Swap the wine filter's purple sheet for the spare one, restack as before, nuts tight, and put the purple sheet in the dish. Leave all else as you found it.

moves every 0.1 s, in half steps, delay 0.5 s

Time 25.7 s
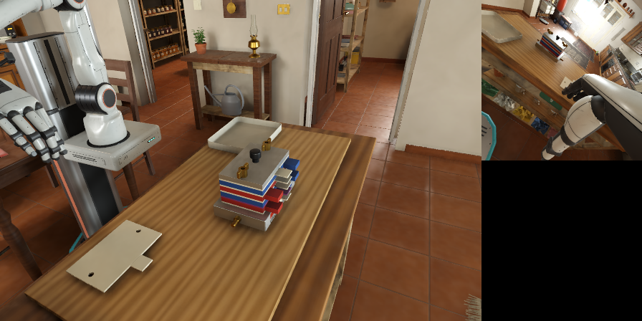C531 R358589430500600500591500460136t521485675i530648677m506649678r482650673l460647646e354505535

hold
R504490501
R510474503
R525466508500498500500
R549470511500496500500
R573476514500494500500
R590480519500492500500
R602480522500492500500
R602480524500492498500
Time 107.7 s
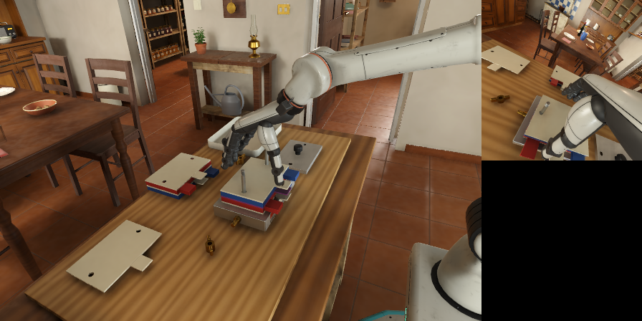C531 R501606415492599489417500556136t522486676i530647678m505647678r482648673l461644647e626525361

R502530500t500507501i500498501m500498500r500498500l499497502
R502528500t500512501i500492501m500493500r500493500l500493504
R502524500t500514501i500489501m500489500r500489500l500491505
R502514500t499505500i500490500m500489500r500489500l500496502
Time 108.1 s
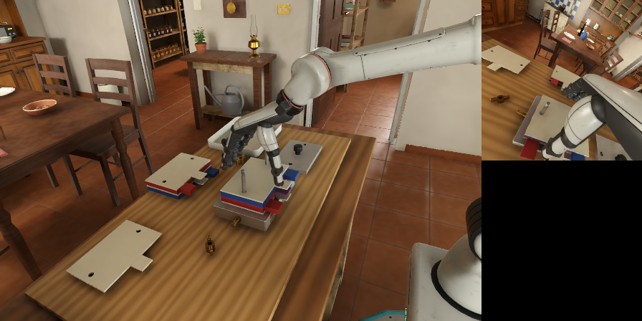C531 R501608416493599489417500556136t522486676i530647678m505647678r482648673l461644647e625525361

Rt500503501i500502500m500501500r500496500
Rt500519502i500497501m500499500
Rt501537501i499488502m500495500r500496500
Rt501544499i499481502m500490500r500494501
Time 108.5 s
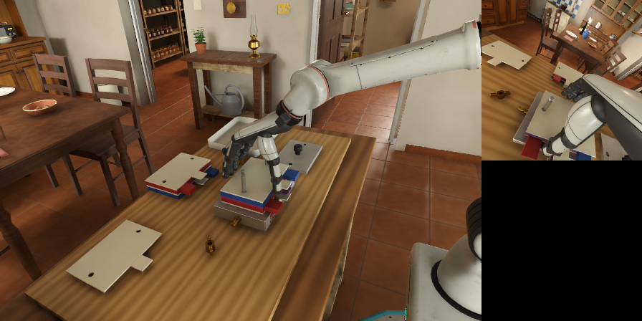C531 R501615416493599488416501555124t522496677i530640679m505642678r482643673l461639650e624525362

Rr500493501
Rt501543498i499481502m500488500r500492501l500499501
hold
Rr501492501
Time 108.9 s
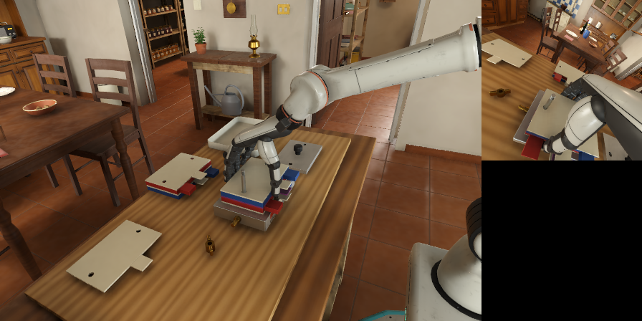C531 R501616416493599488416501555119t522498677i530638679m505639678r482639673l460638651e623525362

R502496500502500500500
R502492500502498500500
R502478500500498502500
R502464500
R502450500500500500500
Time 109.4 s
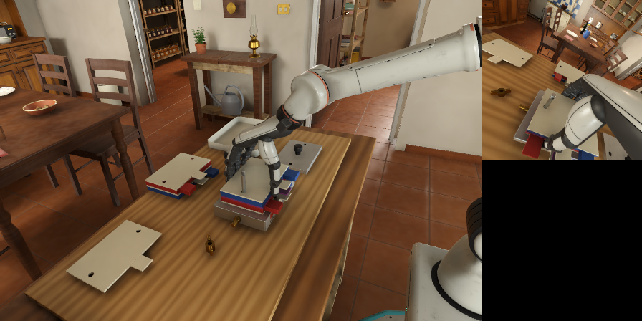C531 R501616415493599488416501554114t522501677i529636679m505638678r482640672l460637651e624525362

R502444500
R502448500
R502464500
R500480500
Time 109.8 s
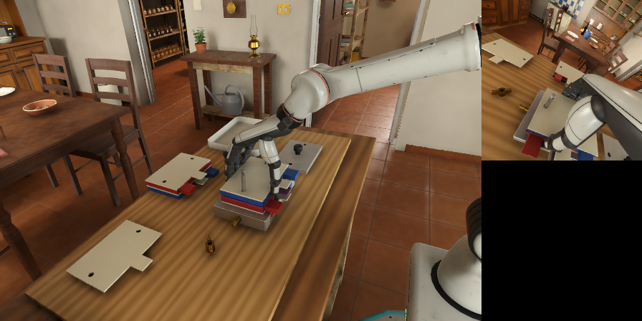C531 R501613415493599488415500553114t523502677i529636679m505638678r482640672l460637651e625525362

hold
hold
Rt499542498i500480502m501488500
R502494500
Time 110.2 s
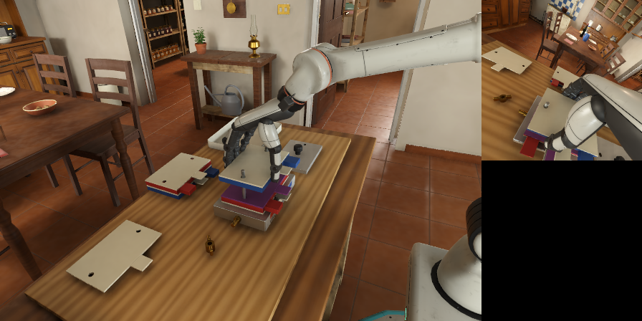C531 R501603415493599488415500553114t523502677i529636679m505638678r482640672l460637651e627525361

R502478500
R502458502
R497442504
R487440508
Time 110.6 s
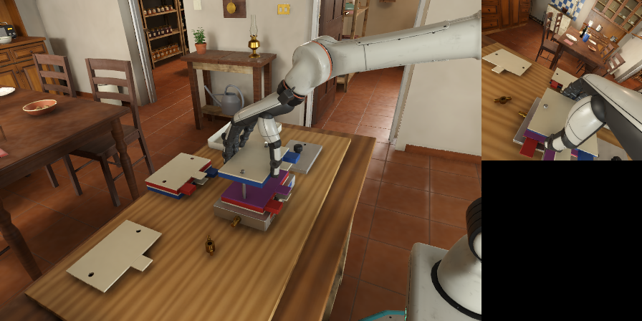C531 R501601415493599488415501553114t523502677i529636679m505638678r482640672l460637651e626525361

R467458518
R450482527
R428504539
R413514547
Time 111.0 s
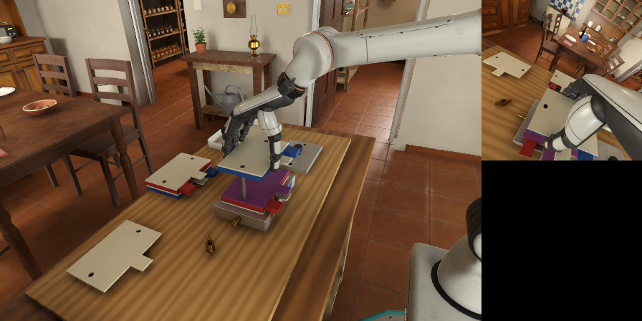C531 R501594416493599488415500553114t522502677i530636679m505638678r482640672l460637651e627525361

R408526550502500500500t498541498
R409534548
R413544547
R417550545
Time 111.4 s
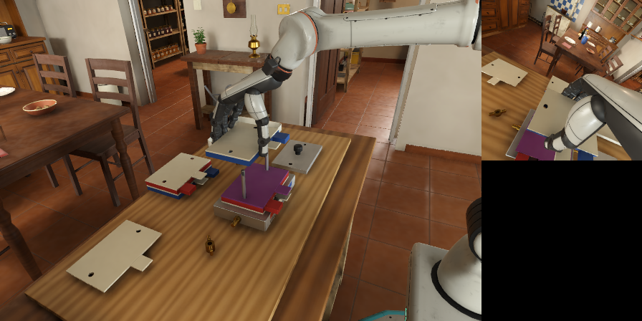C531 R490589421494599488415501553114t522502677i530636679m505638678r482640672l460637651e616526367

R421554544
R419554543
R419554543
R426550542
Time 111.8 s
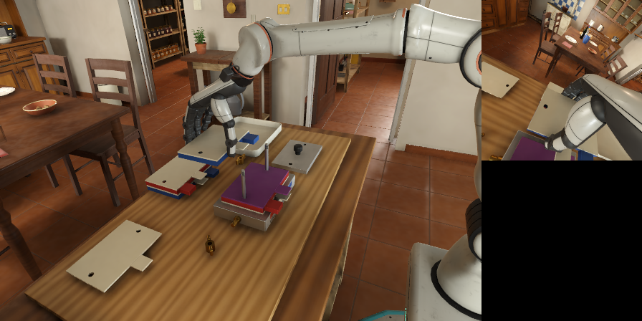C531 R470597432495599488415502553114t522502677i530636679m505638678r482640672l460637651e595532378

R443538533
R463522521
R482506512
R495498503
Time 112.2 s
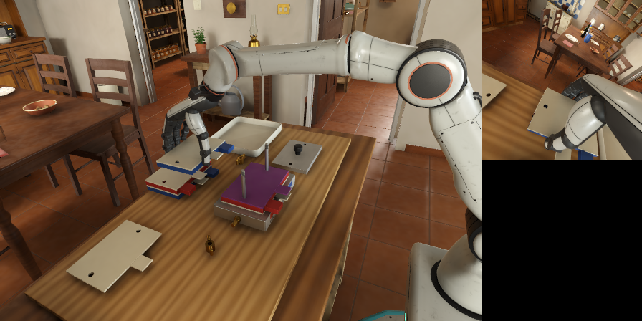C531 R452609441495599488415502553114t522502677i530636679m505638678r482640672l460637651e577544387

hold
R502496500502500500500
hold
hold
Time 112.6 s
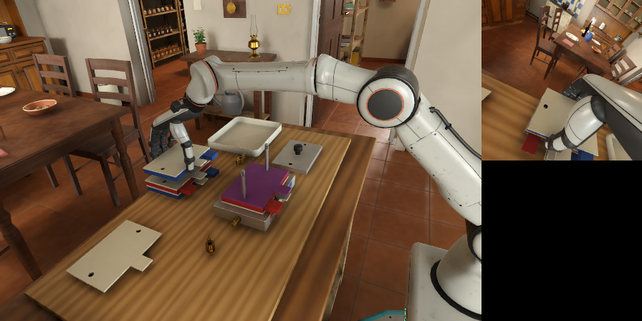C531 R442616446495599488415502553114t522502677i530636679m505638678r482640672l460637651e568552392

R502510498
R503522496
R503526496
R502522498t499531499i500485501m500491500r501494501
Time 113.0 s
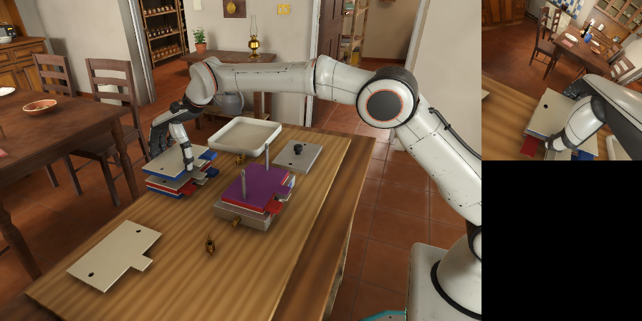C531 R442616447494599489415501553114t522502677i530636679m505638678r482640672l460637651e568553392

R502512500t499510501i500495501m500497500r500498500
R502504500t500499500i500501500m500501500r500501500l500501500
Rt500499500i500502500m500501500r500501500l500502499
Rt500499500i500502500m500502500r500502500
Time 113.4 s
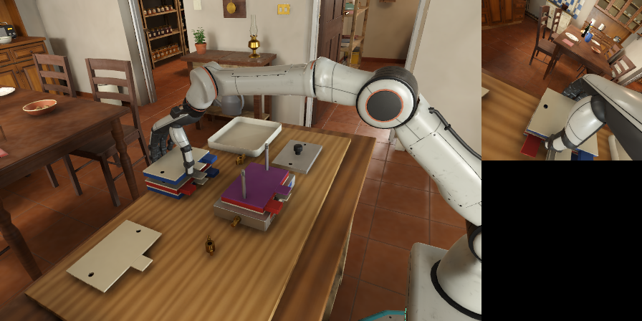C531 R442620446494599489415501553114t522502677i530636679m505638678r482640672l460637651e568553392

Rt500499501i500501501m500503500r500503500l500502499
Rt500493500i500505499m500506500r500506500l500504498
Rt500489499i500507499m500507500r500506500l500505498
Ri500507498m500504500r500503500l500507497
Rt500495499i500505499l500505497
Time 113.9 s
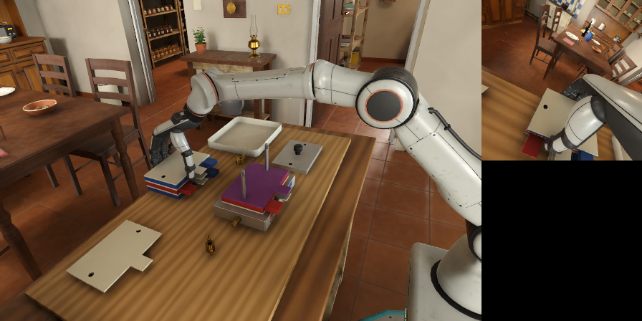C531 R442622446494599489415501553119t522498677i530638679m505640678r482641672l460638651e568553392

R502498498i500501500
Rl500501499
hold
Rl499504498
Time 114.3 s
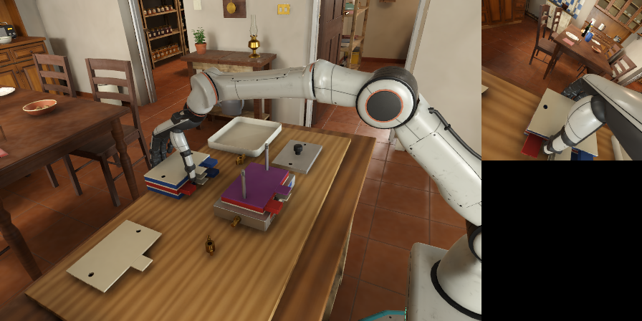C531 R442622446494599489415501553135t521489677i530644678m505647678r482648672l460643648e568553392

hold
R504488501l499504498
R504472501
R504452499
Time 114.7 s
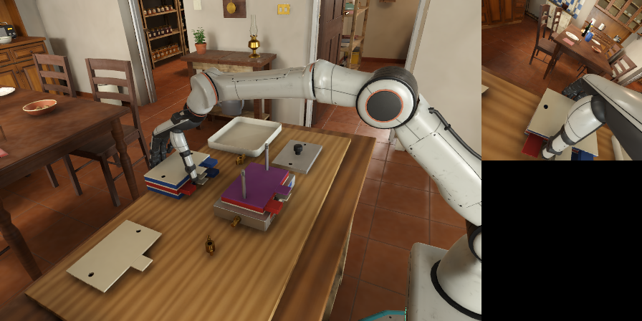C531 R442622446494599489415501553136t521486676i530647677m505647678r482648672l462642649e568553392

R509438495
R522442489
R539462481498500500500
R561482470
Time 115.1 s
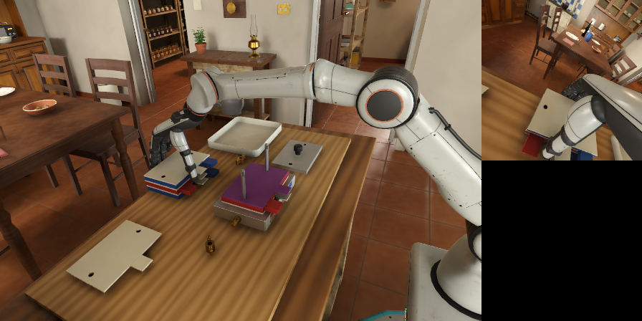C531 R442619446494599489415501553136t521486676i530647677m505647678r482648672l461646646e568553392

R578494462
R589500456498500502500
R593504454
R593504454
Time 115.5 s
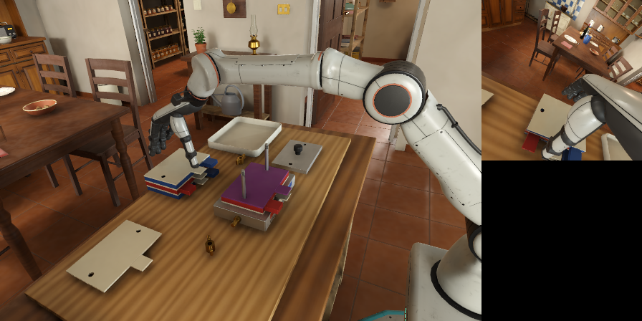C531 R446609444494599489415501553136t521486676i530647677m505647678r482648672l461646646e572548389

R591504454498500498500
R591504454496500497500
R593502454496500499500
R591502456
